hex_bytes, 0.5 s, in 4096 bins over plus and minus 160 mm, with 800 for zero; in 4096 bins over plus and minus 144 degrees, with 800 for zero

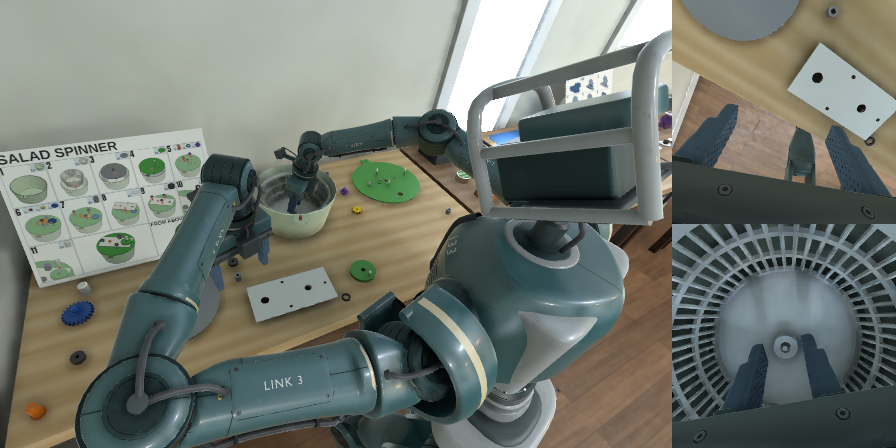R -65 644 769, -20 98 7, 34 0 94, 33. L -131 506 408, -1 100 0, 72 1 69, 83. Base. Camera 695, 6 68 73, 100 -9 0

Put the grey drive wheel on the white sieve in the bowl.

85283D3317FF7FB800B32BF4538B6581685871795A800800800
